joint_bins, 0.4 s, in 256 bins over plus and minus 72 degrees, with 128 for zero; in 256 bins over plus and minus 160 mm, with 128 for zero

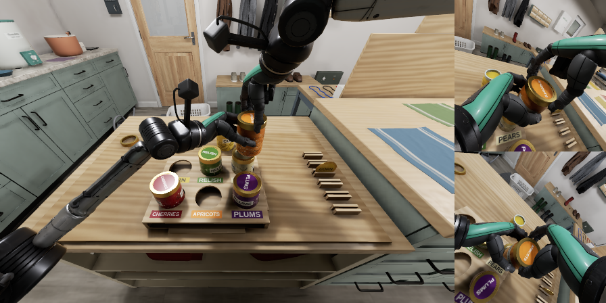R joints 144 38 -110 111 90 -68 64, 512 -60 247, -2 -2 -100, 99 17 -2, 66, tips 14 5 125, 24 86 125, 6 87 125, -10 41 58, -21 40 52. L joints 50 34 -40 123 45 -51 87, 509 -57 203, 1 -91 -41, -100 0 -2, 65, tips 15 -10 125, 21 -90 125, 4 -90 125, -13 -88 121, -28 -103 103. Torso joints 183. Base. Head 0 30. Camera 179 0 435, 75 0 -66, 0 -100 0

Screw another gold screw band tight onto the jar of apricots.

133 99 121 111 139 93 196 135 128 129 129 128 128 128 128 128 128 127 129 128 128 129 127 128 128 128 128 128 128 128 135 128 128 128 128 128 128 128 128 128 128 128 128 128 128 128 128 128 128 128 128 128
